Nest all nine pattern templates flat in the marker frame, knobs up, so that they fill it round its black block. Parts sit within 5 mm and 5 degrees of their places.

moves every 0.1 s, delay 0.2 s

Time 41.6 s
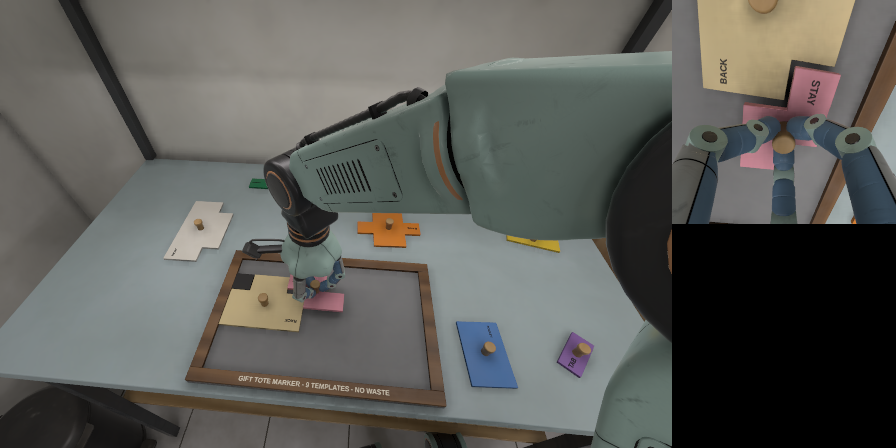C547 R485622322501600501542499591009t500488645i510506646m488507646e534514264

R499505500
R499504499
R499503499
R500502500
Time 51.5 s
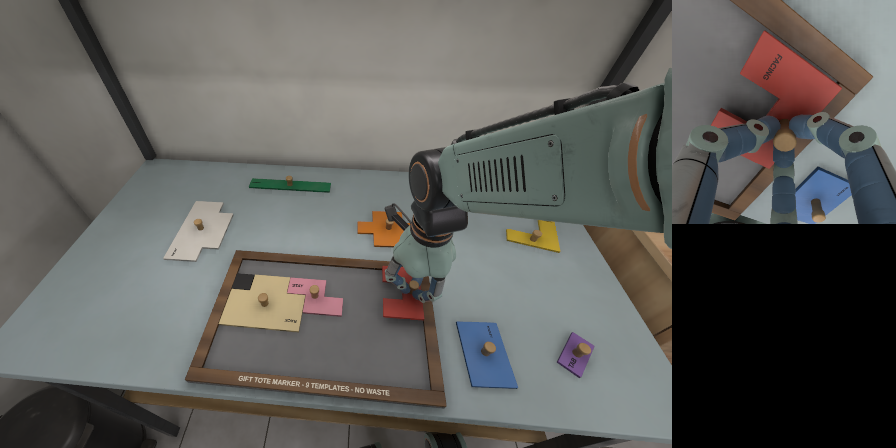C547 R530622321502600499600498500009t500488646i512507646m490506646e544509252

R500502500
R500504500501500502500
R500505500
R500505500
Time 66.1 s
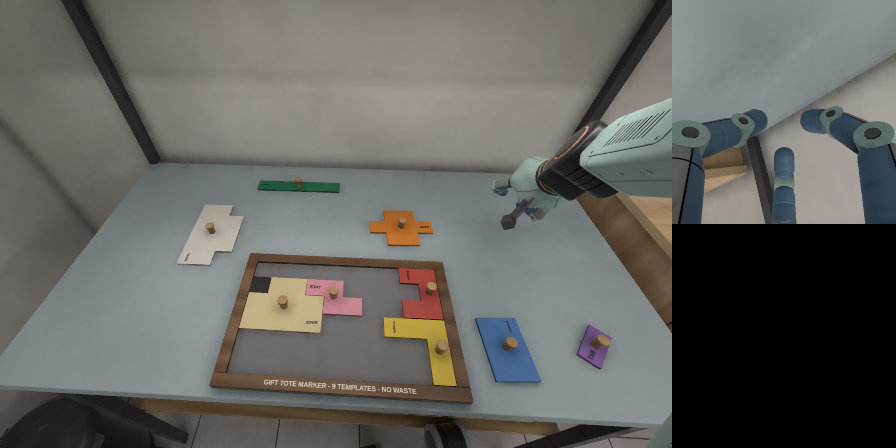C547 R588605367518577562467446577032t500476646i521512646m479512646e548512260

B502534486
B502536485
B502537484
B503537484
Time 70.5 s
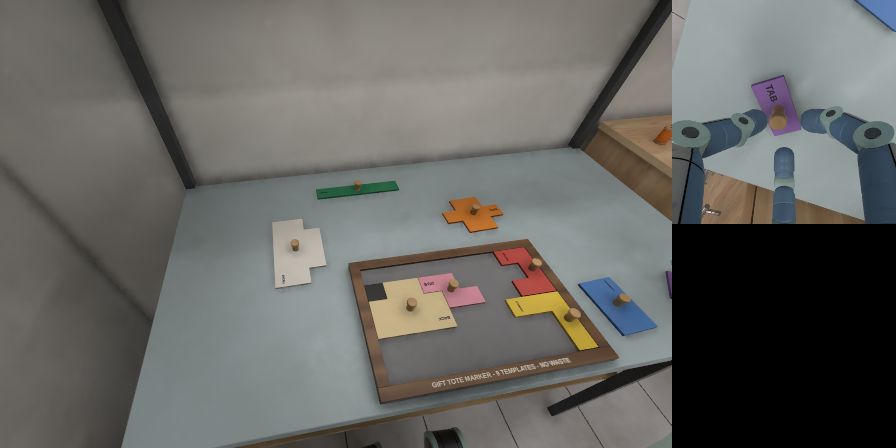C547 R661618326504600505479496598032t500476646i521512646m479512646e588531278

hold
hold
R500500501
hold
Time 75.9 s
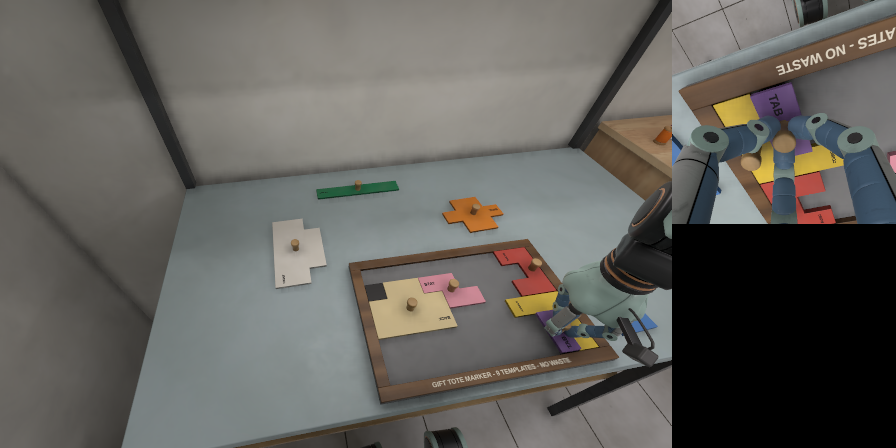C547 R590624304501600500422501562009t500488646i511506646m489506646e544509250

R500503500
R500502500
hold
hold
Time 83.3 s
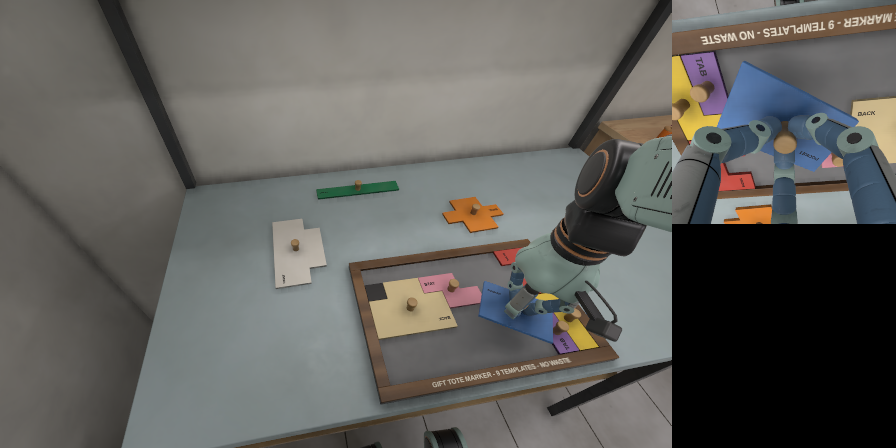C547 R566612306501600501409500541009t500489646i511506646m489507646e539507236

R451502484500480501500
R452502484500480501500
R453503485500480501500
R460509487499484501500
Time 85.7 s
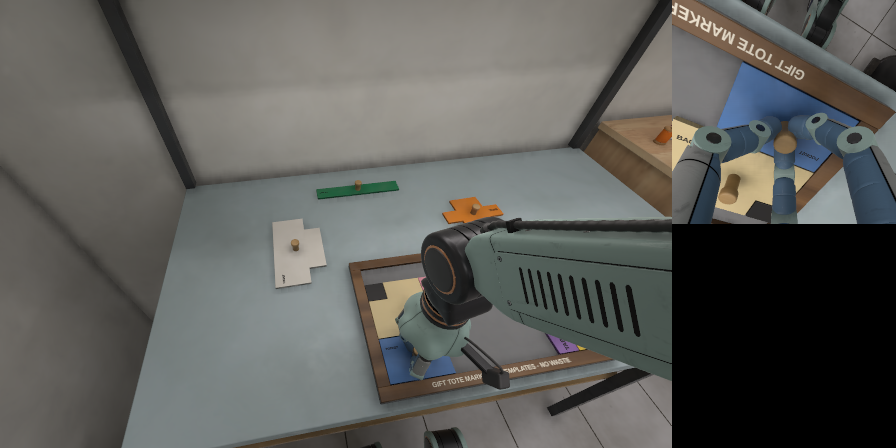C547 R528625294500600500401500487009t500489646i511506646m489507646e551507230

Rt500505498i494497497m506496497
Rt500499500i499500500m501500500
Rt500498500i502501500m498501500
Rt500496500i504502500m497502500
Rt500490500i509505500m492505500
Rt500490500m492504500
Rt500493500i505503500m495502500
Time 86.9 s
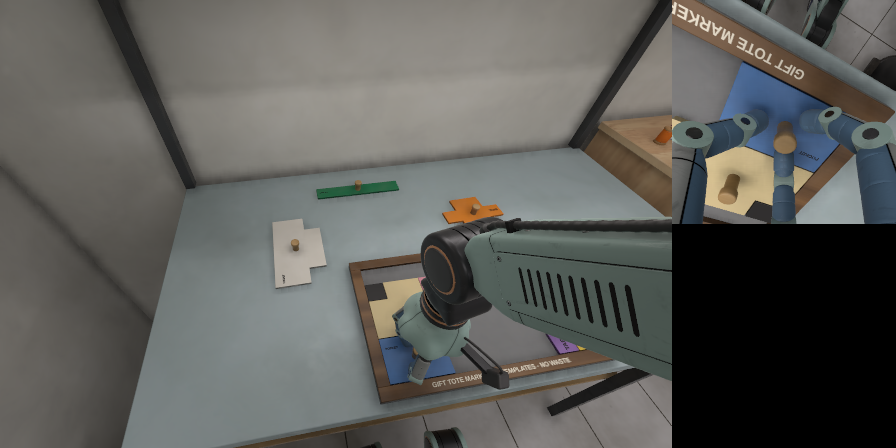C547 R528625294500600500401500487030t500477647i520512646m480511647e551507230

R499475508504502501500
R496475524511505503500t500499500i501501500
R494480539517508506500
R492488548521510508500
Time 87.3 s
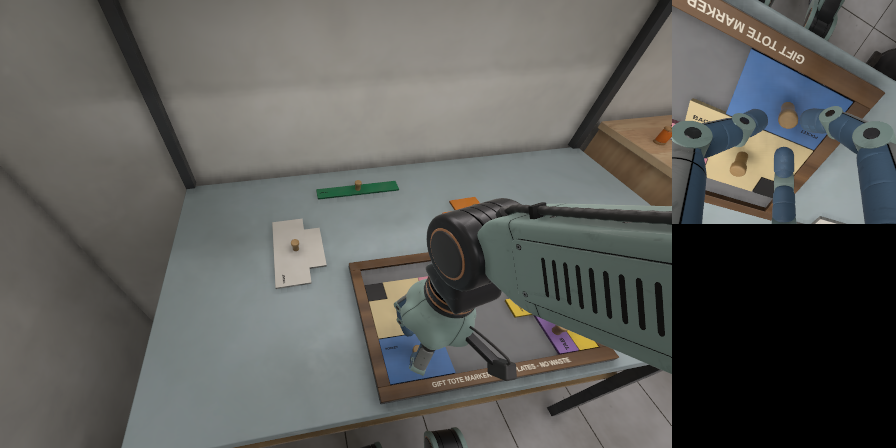C547 R528617297498600505401499489032t500476647i521512647m479512647e553507226

R491493551521512508500
R491496553519512508500
R491497553516511509500
R491498553513511509500
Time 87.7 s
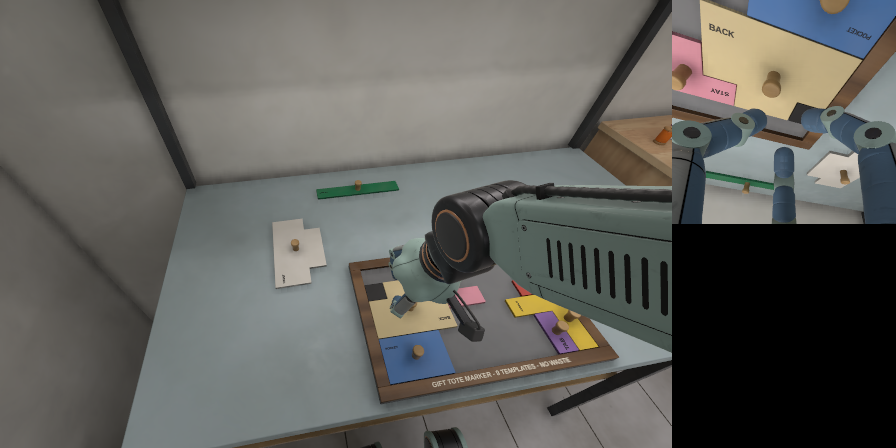C547 R524612318491594534401489503033t500476647i521512647m479512647e552507226

R491499554510511508500
R490499555508510507500
R490500555505510507500
R490500555503510507500
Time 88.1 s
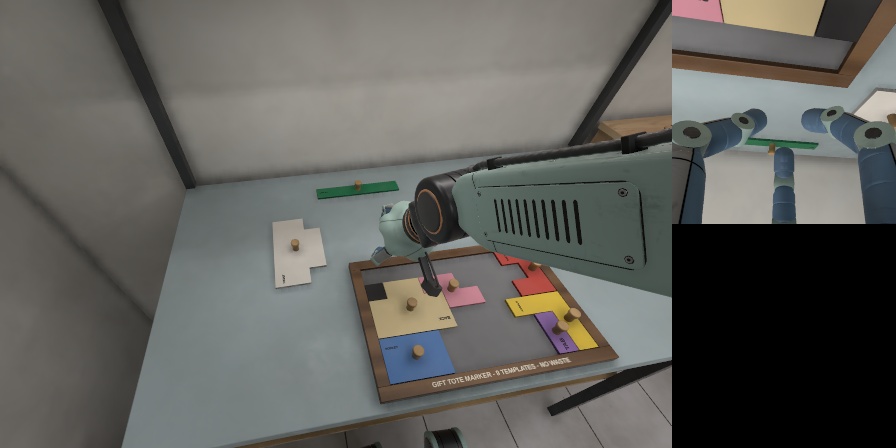C547 R519611342487585551404476516033t500476647i521512647m479512647e548507239

R490502555498510506500
R490504555492510504500
R490507556486510503500
R490510556481511501500
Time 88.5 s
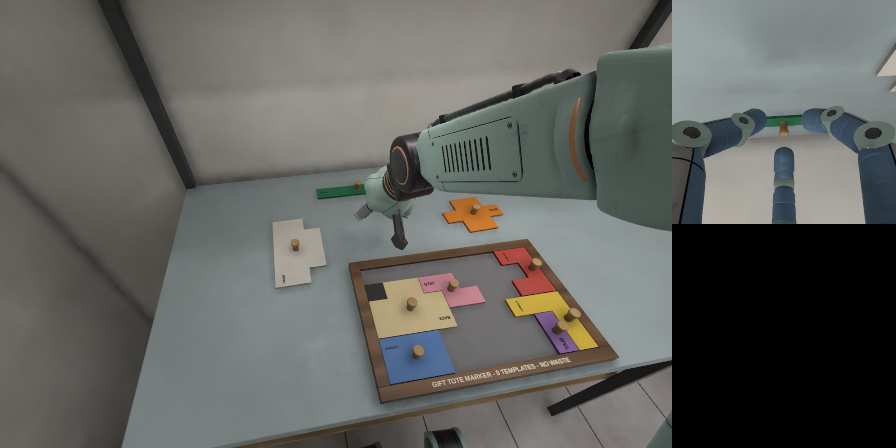C547 R515611366487584552410468530033t500476647i521512647m479512647e542511259

R491511551479510499500
R492509542481508498500
R494507534483506498500
R495506529485505498500
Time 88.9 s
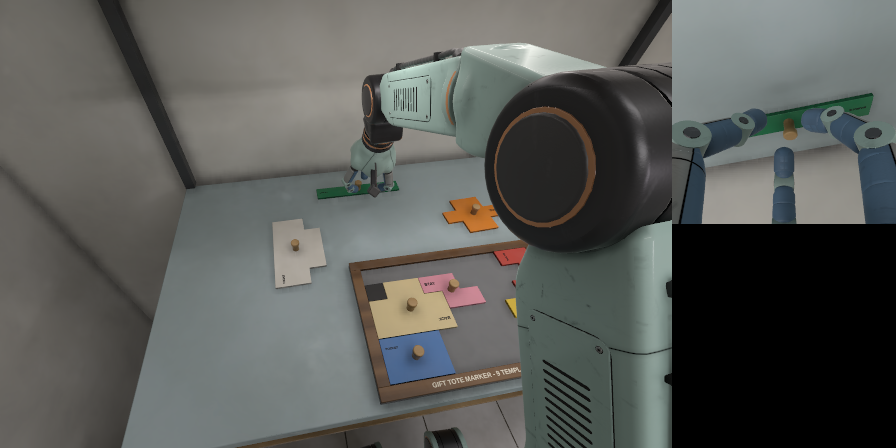C547 R511616388494596527417480551033t500476647i521512647m479512647e536527287

R495506524488504498500
R496505518491504498500
R498502509495502499500
R499500503
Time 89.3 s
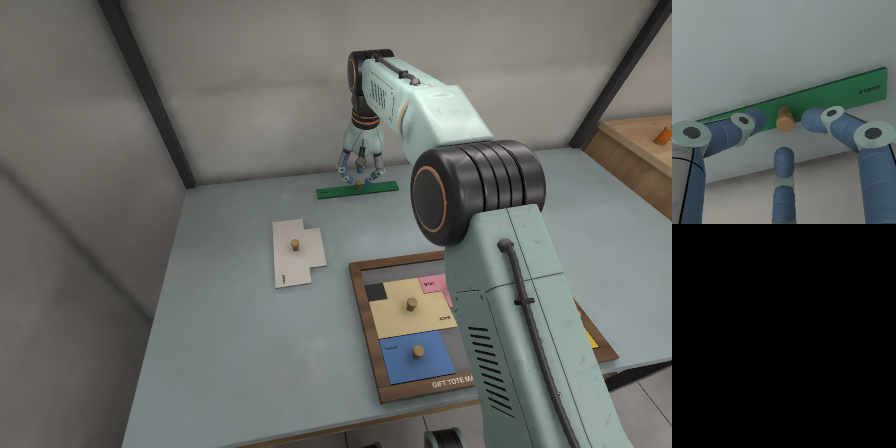C547 R509619399499600506421495561033t500476647i521512647m479512647e530553309

hold
hold
hold
hold
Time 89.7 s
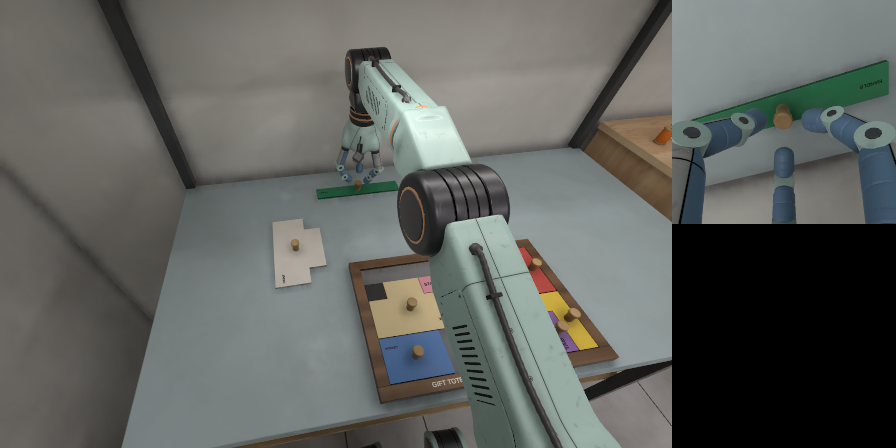C547 R508619401499600503421498562033t500476647i521512647m479512647e529565315

R500507501t500501500i499499500m501499500
R500515501t500504500i496498500m503498500
R500517501t500504498i496497498m505497498
R500514500t500505500i496498500m504498500
R500509500t500505500i496498500m504498500
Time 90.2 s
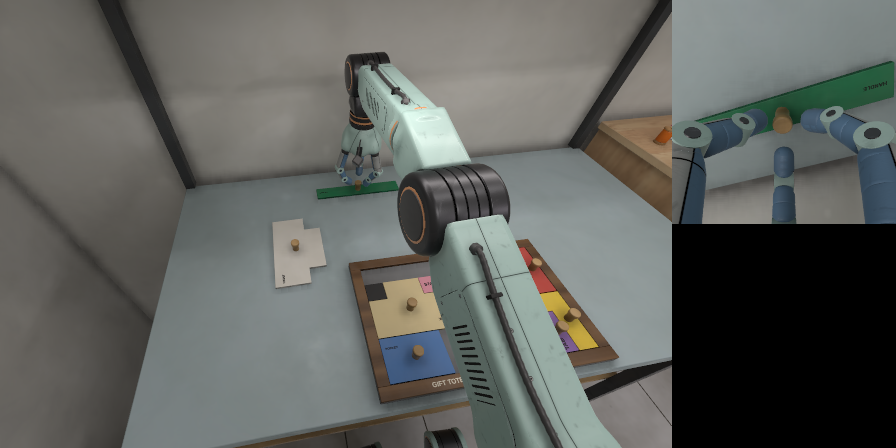C547 R508623401499600503421498561031t500477647i520512647m480512647e529565315

R500504500t500503501
Rt500505500i496498500m504498500
Rt500505500i496498500m504497500
Rt500505500i496498500m504497500
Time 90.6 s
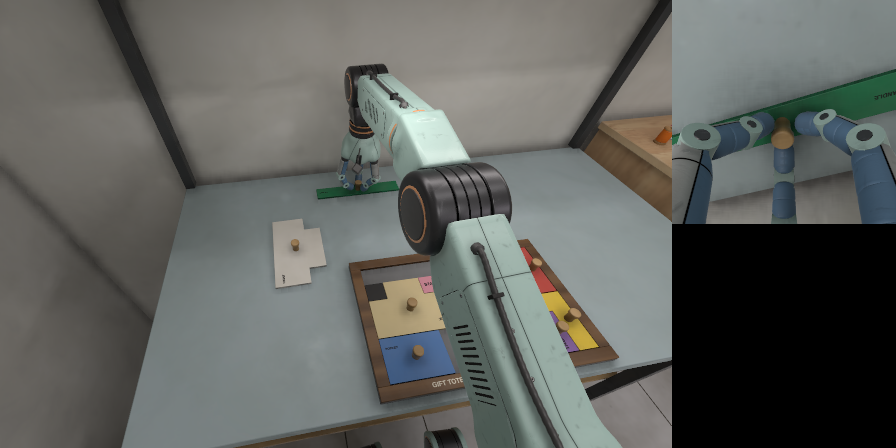C547 R508627401499600503421497561020t500483647i516509646m485509647e529564314

Rt500505500i496498500m504497500
Rt500502499i498498499m503499499
Rt500505497i493496496m507496496
Rt500508495i489493493m512494493
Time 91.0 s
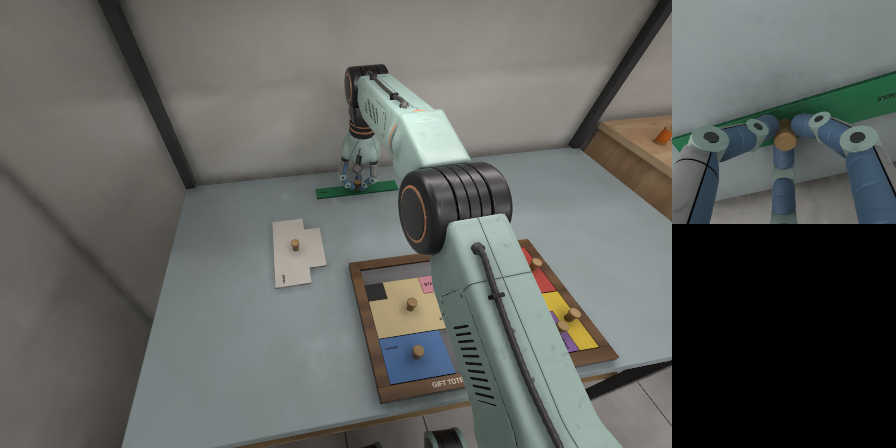C547 R508627401499600503421497561012t500487647i513508647m487507647e529564314

Rt500509495i488493493m512493493
R500498500
R500489500
R501478498501500500500
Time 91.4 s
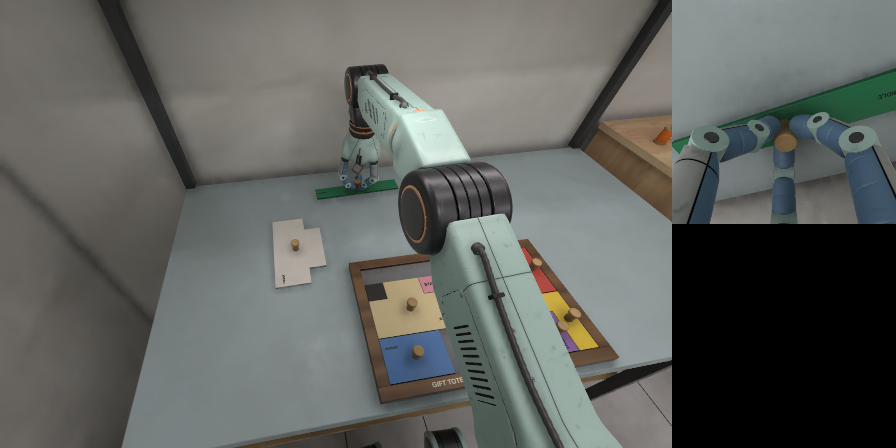C547 R508627401499600503421497561009t500488646i512507646m489506646e529564314

R504469491502501500500
R507466481502501500500
R513475468
R518490457499500500500
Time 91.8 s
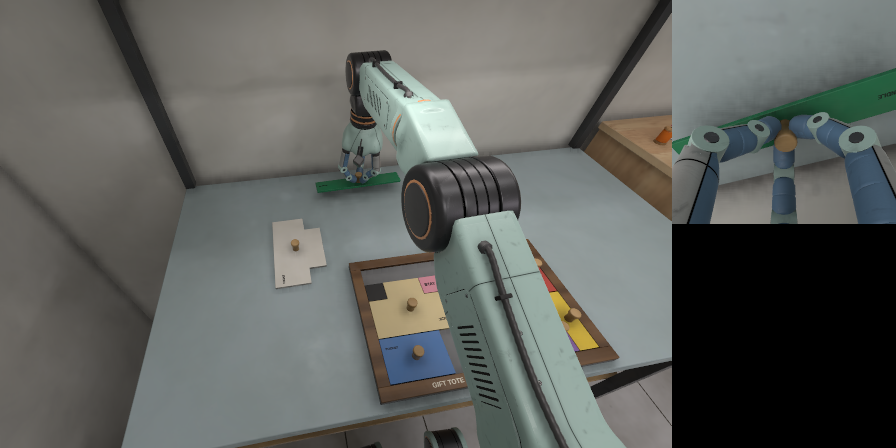C547 R509619399499600504421497562009t500489646i512507646m489506646e530558312

R520496451
R520498450498501500500
R519499451
R519500451498501500500
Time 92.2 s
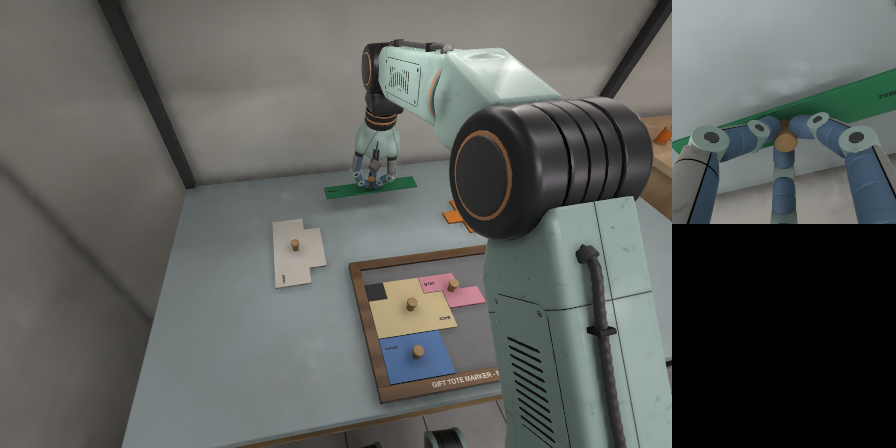C547 R516612382499600505422496562009t500489646i512507646m489506646e535534295

R519501452
R519502451
R519502451499501500500
R519504452
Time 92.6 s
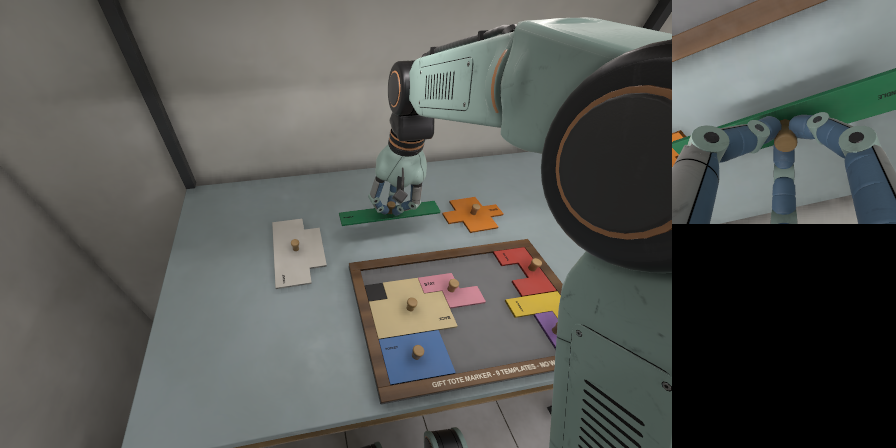C547 R525612361498600504423496563009t500489646i512507646m489506646e540520277

R517510460
R513516469
R507520483
R502521494
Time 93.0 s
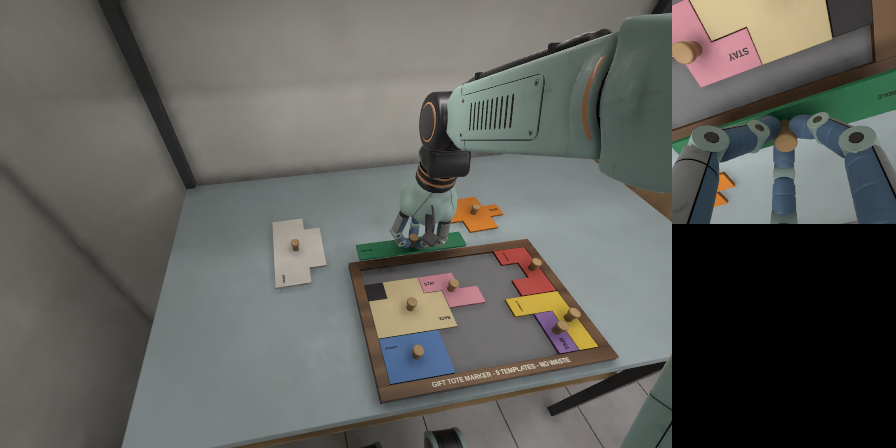C547 R533614341498600504423496564009t500489646i512507646m489506646e543512261

R500514499
R500504500500500500500
hold
hold
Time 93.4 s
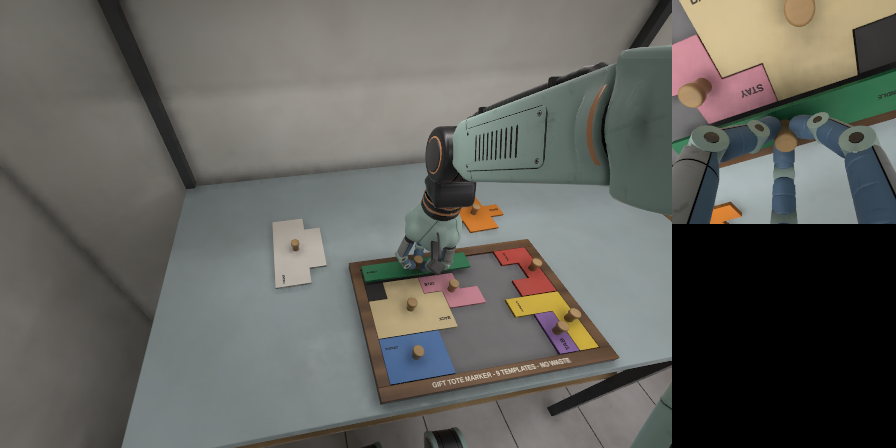C547 R535622336498600503423497564009t500489646i512507646m489506646e543512260

R500502501
R500505500
R500506500500501500500
R499506500
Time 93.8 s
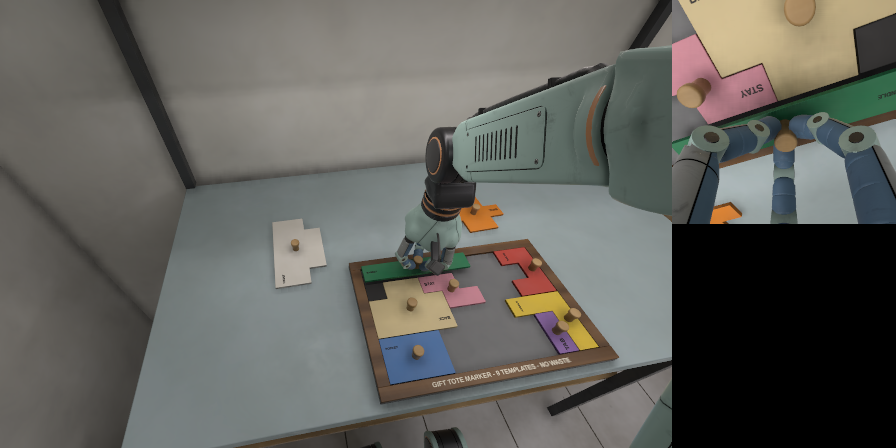C547 R535622336498600504423496564009t500489646i512507646m489506646e543512261

R499505500500500500500
R499504500
R500504500m510496495
hold
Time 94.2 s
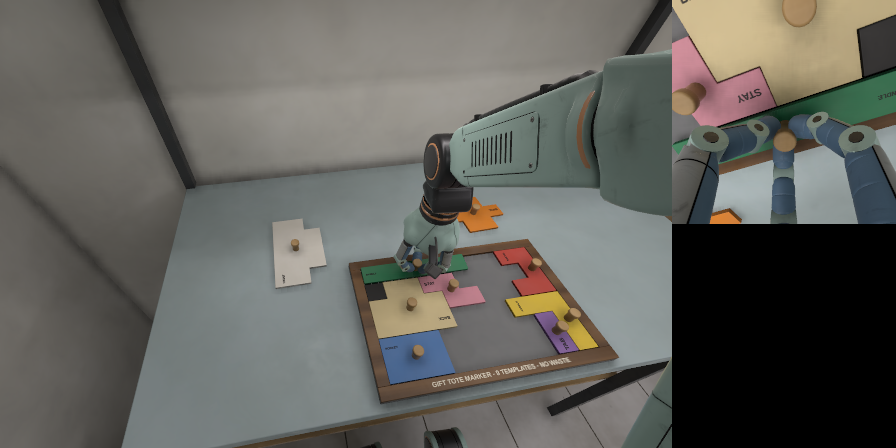C547 R535624336498600504424496564009t500488646i512506646m490505646e543513262

R500503501
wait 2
R499501501
R499499500
R500499499
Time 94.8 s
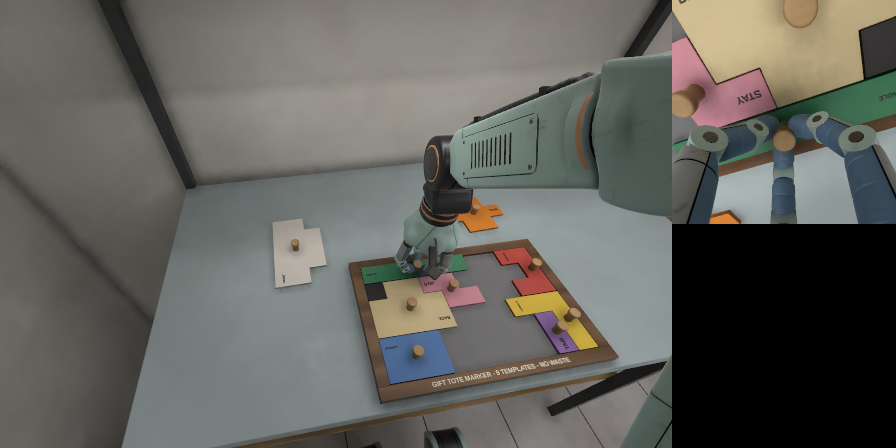C547 R535625336498600504424496564009t500488646i512506646m490505645e543513262

R501500498
hold
R500500499500501500500
R500501499
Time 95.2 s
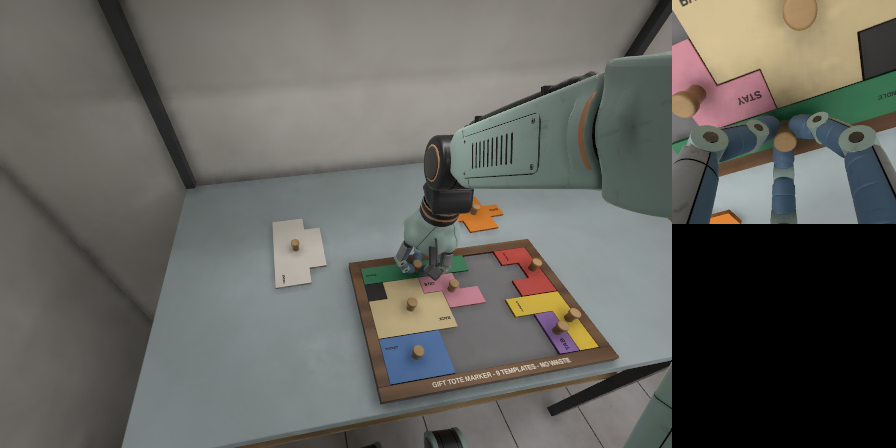C547 R535624335498600504424496564009t500488646i512506646m490506646e543512261

hold
R500502501
R499503501
R499502502
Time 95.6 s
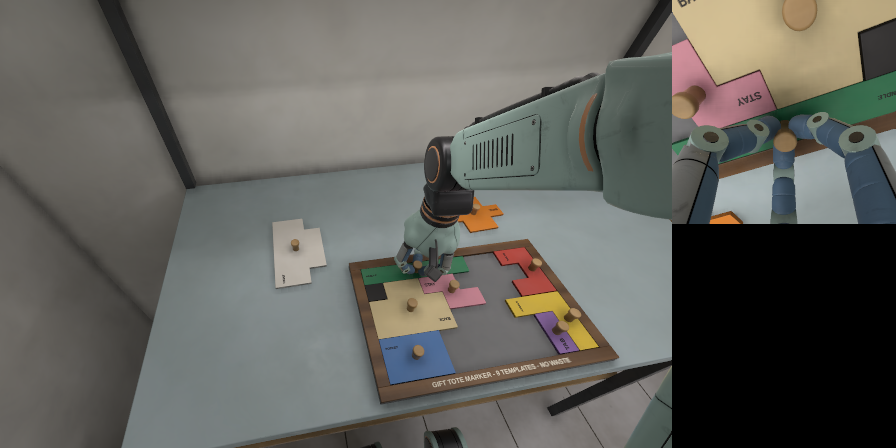C547 R535625335498600504424496565009t500488646i512507646m490506646e543512261

hold
R500500501
hold
hold
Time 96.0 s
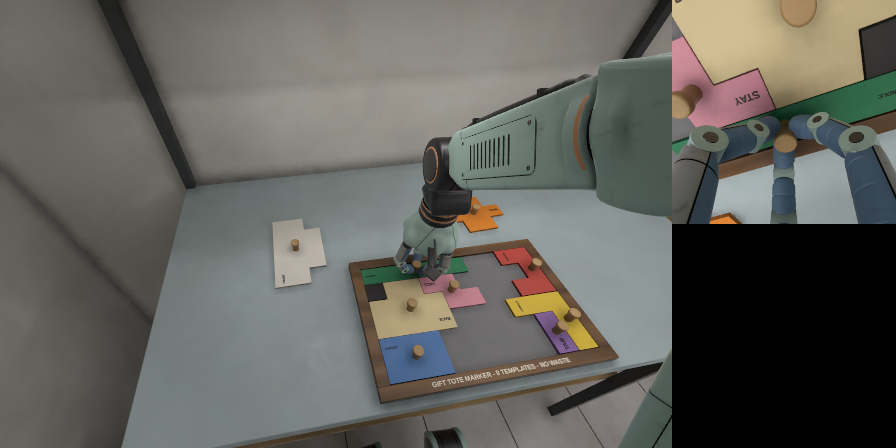C547 R534625336498600504424496565009t500488646i512507646m489506646e543513262

hold
Rt500504498i494497497m505498497
Rt500501500i499500500m501500500
Rt500498500i502501500m498501500
Rt500496500i503502500m497502500
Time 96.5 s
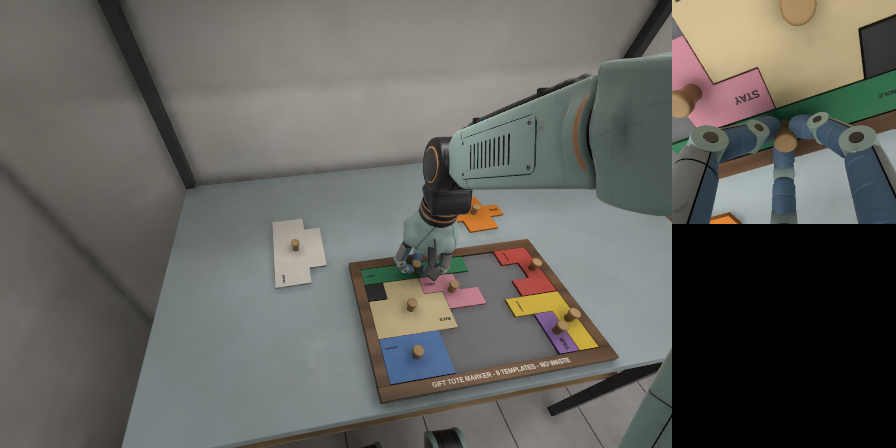C547 R535625336498600504424496565009t500488646i512507646m489506646e543513262

Rt500491500i507504500m492504500
Rt500491500i507504500m492504500
Ri505503500m494503500
hold
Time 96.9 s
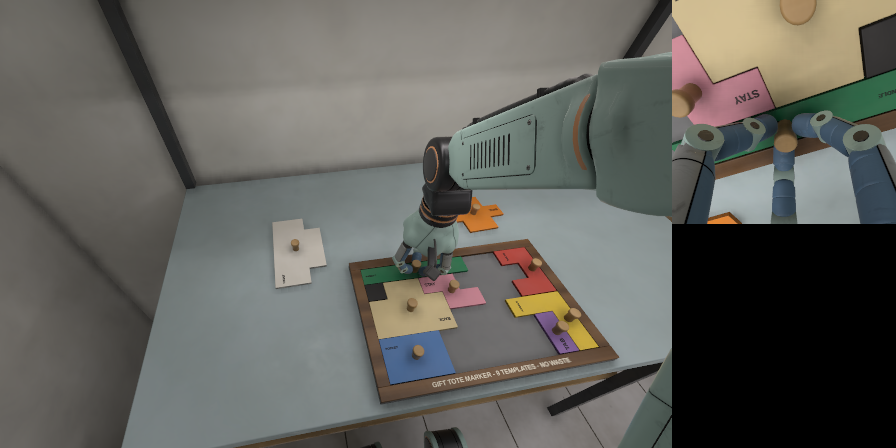C547 R535625336498600504424496565018t500484646i515509646m486508646e543513262

R500495500m499501500
R500484500t500499501
R495476501505501501500t500499501i501501501m499501501
R487474502513503504500
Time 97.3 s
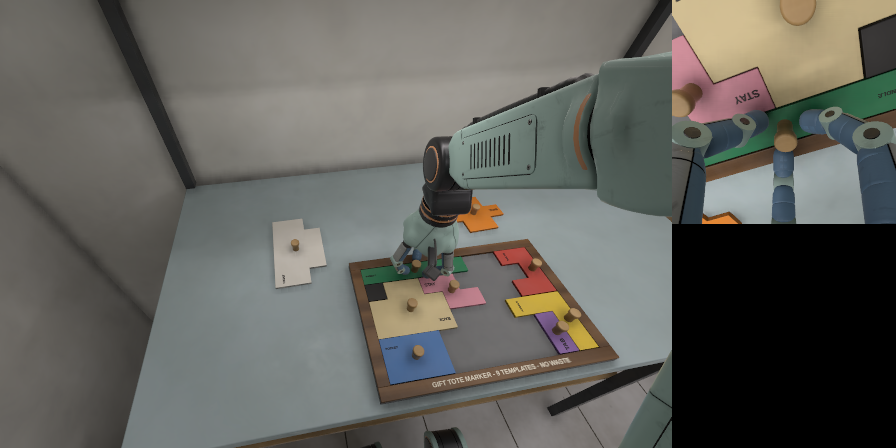C547 R535624336498600504424496565030t500477646i520512646m480511646e543512262

R479478502521504506500t500499500
R473485504526506508500
R467492506526508510500
R461495508522508512500
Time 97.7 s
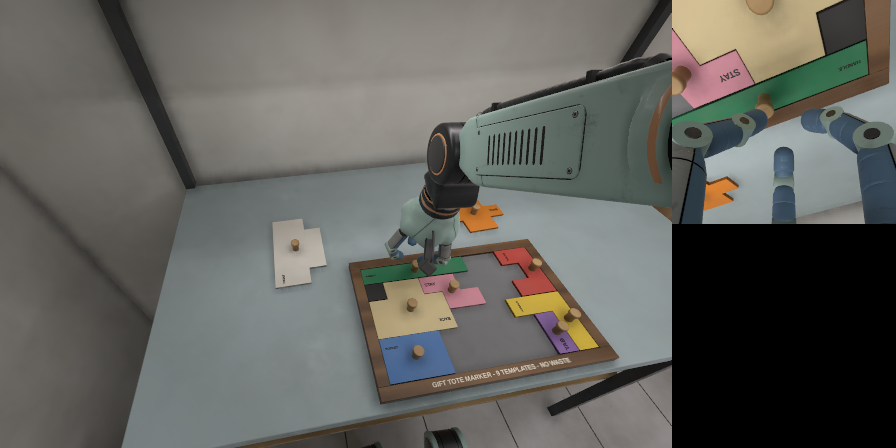C547 R529614337494597522427481566032t500476647i521512647m479512647e545509249

R454496510514508513500
R450498512505508513500
R449501513497508512500
R449503513492508509500
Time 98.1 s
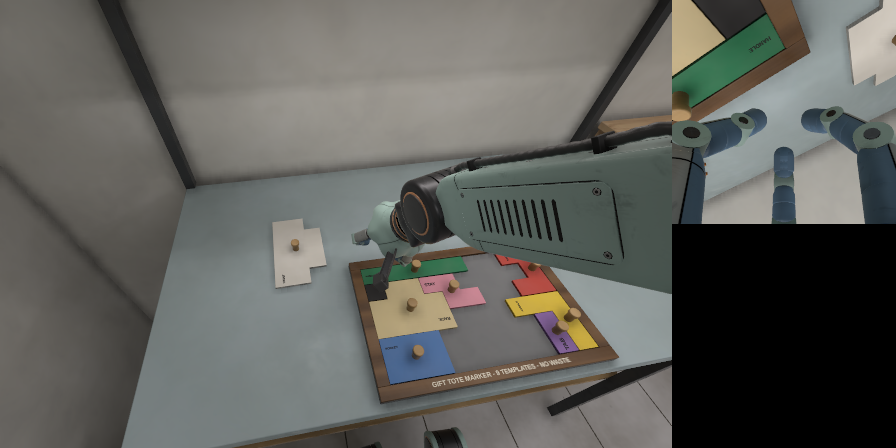C547 R512611341484584552441449563033t500475647i521513647m479512647e547508243

R451506513486508504500
R455510513478508498500
R460513512473507493500
R464514511472506491500
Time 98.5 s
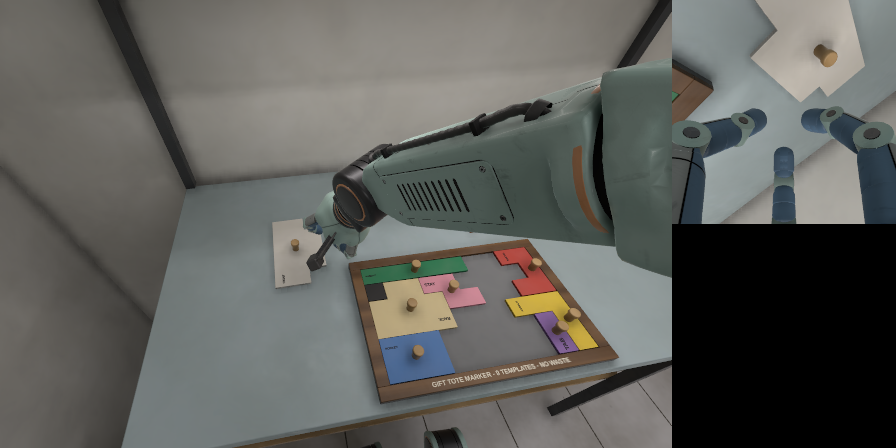C547 R490612347480587545456451575033t500475647i521513647m479512647e541511256

R473512508477505491500
R482509505483504492500
R489505502490502495500
R496502501496501498500
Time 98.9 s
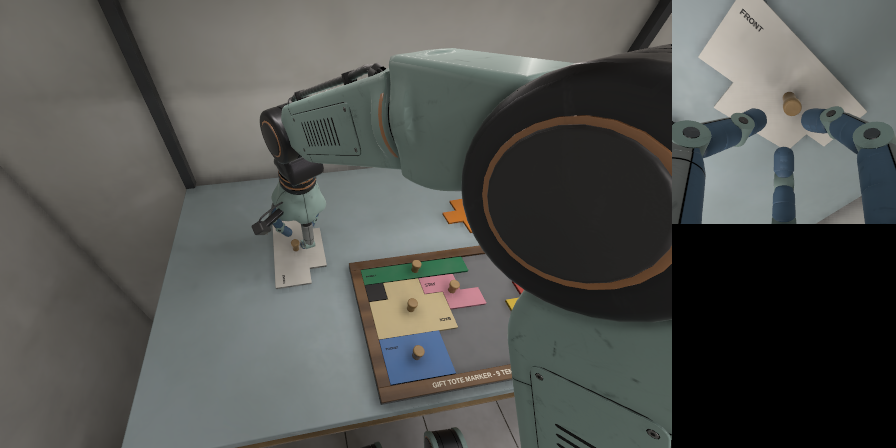C547 R476618350495599509461490591033t500475647i521513647m479512647e525523278

hold
hold
hold
hold
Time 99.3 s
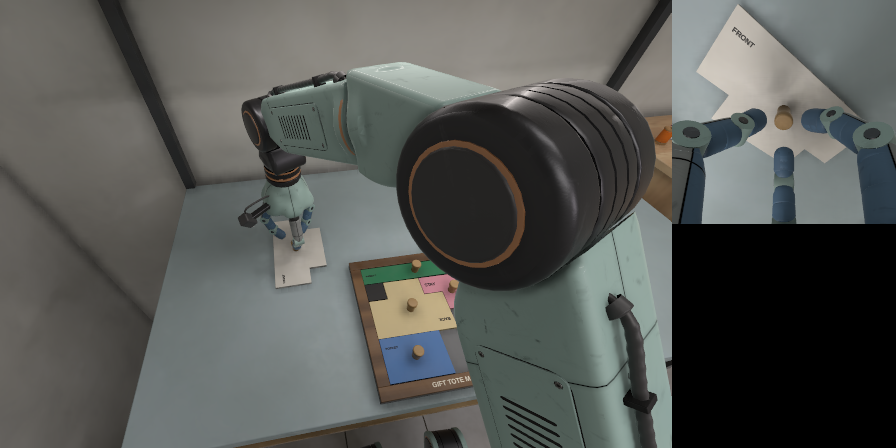C547 R473619351500600500463500593033t500475647i521513647m479512647e521529284

R500508501t500502499i498498499m502499499
R500516501t500504500i496498500m503498500
R501518501t500504499i495497498m505497498
R501515501t500504500i496498500m504498500
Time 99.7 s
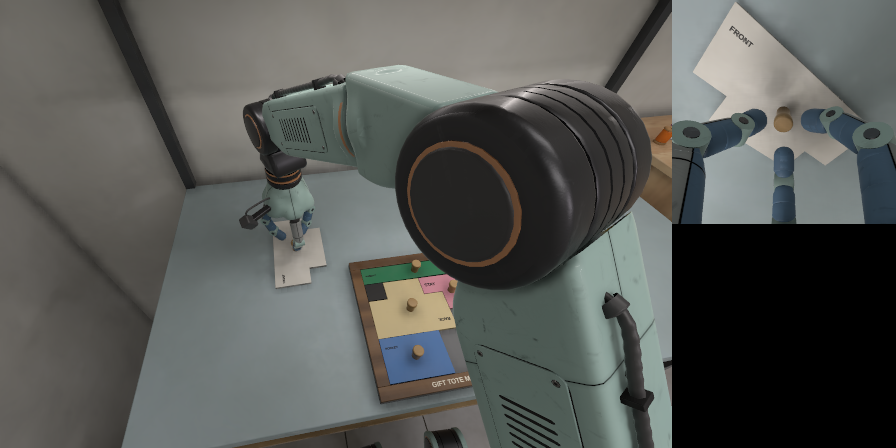C547 R473621351500600500463500593031t500476646i520512647m480512647e520529284

R500509500t500504500i496497500m504498500
Rt500504501m503498501
R500501500t500504500i496498500m504498500
Rt500505500i496498500m504497500
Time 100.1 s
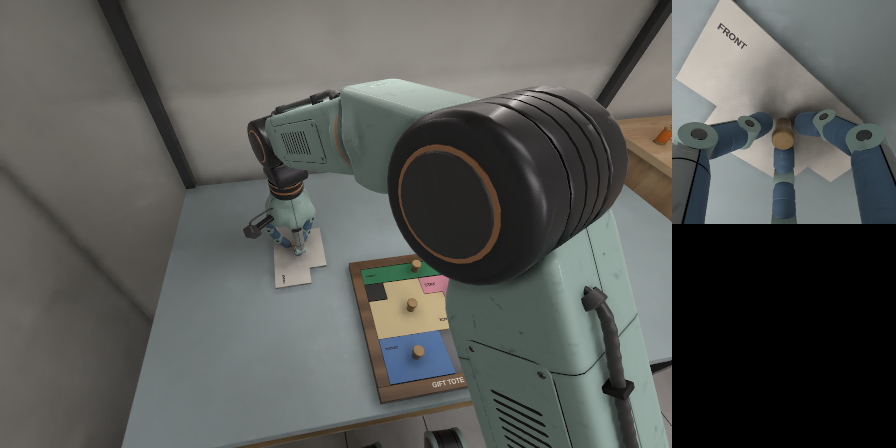C547 R473627351500600500463500593021t500482646i515509647m484509647e520530285

Rt500505500i496498500m505497500
Rt500505500i496497500m504497500
Rt500501499i499499499m501499499
Rt500504497i494496496m506497496
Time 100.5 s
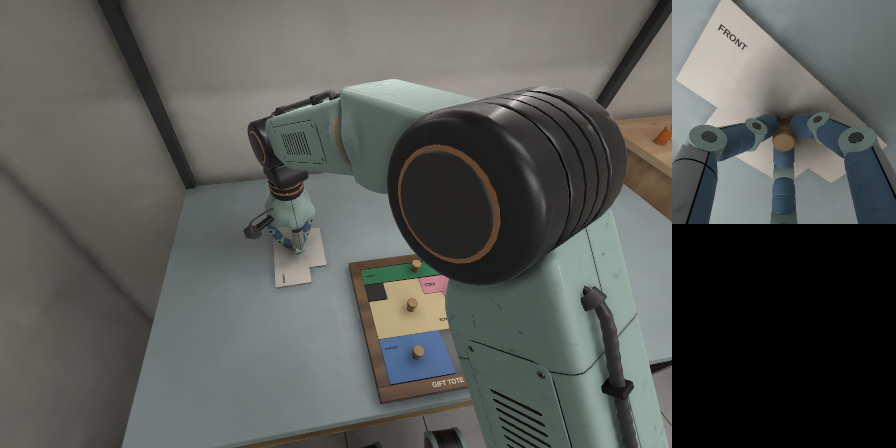C547 R473627351500600500463500593012t500486647i512507647m488507647e520531286

Rt500508495i490494493m510494493
Rt500510495i487493493m513493493
R500498500i488493493m512493493
R500488500i489493494
R501478499500499500500
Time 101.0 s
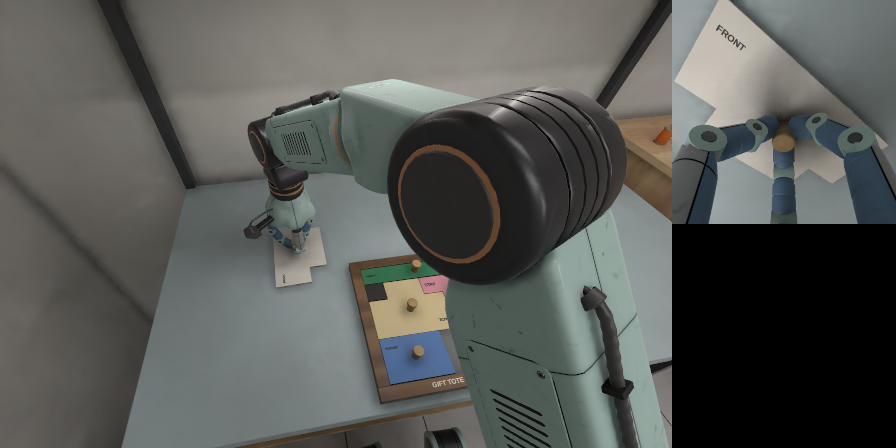C547 R473627351500600500463500593009t500487646i511506646m489506646e520531286

R507469495500496500500
R516466491500492500500
R529477484500486500500
R540491478500480500500
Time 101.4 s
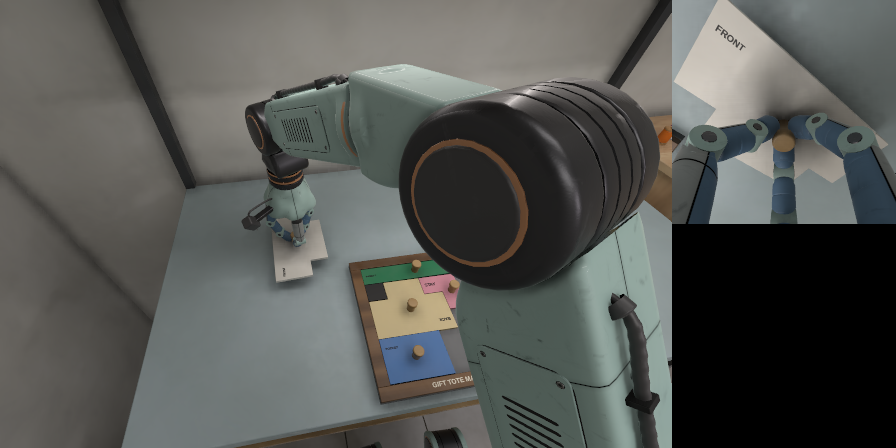C547 R474619350500600500460500592009t500487646i511506646m490506646e522528283

R544497476500478500500
R545497476499478500500
R545498476499478499500
R545498476500478499500
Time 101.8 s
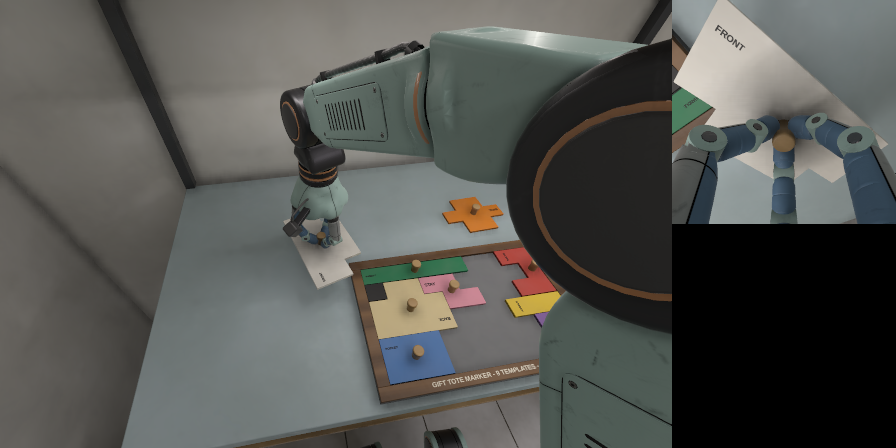C547 R490612342499600501437499578009t500487646i511506646m490506646e532518272

R545499476500478499500
R545499476500477499500
R545499476500477499500
R545500475499478499500
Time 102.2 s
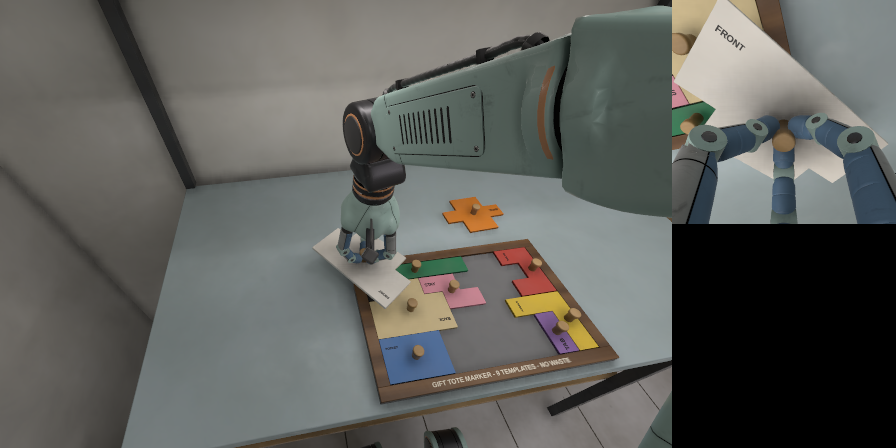C547 R510612331499600500415499553009t500487646i511506646m490506646e541511258

R545501476499478499500
R544501477500478499500
R545501476500477499500
R546501476500477499500
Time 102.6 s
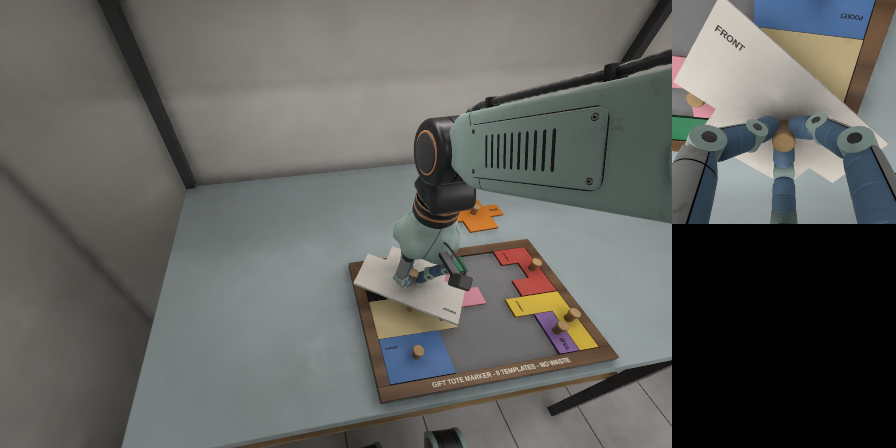C547 R530612320499600500402499521009t500487646i511506646m490506646e546508245

R545501476500478499500
R543503477499479499500
R538509480499481499500
R529516486500485498500
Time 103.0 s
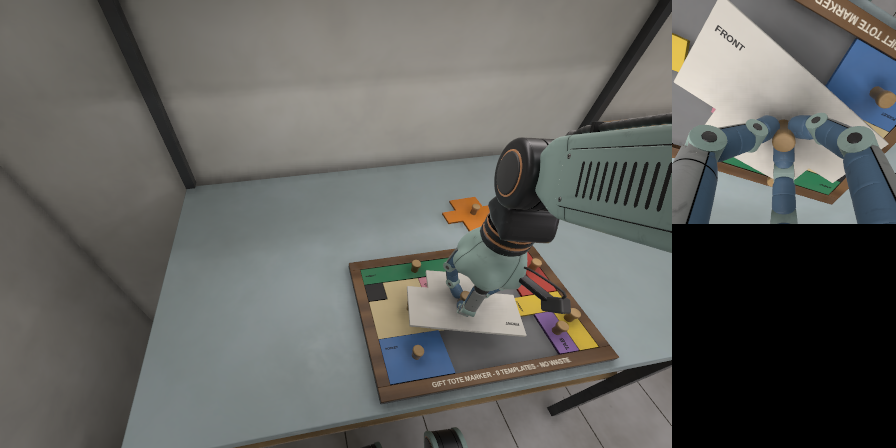C547 R550612310499600500401499487009t500487646i511506646m490506646e543507234

R517520493500492499500
R506520498
R501513500
R500504500500500499500
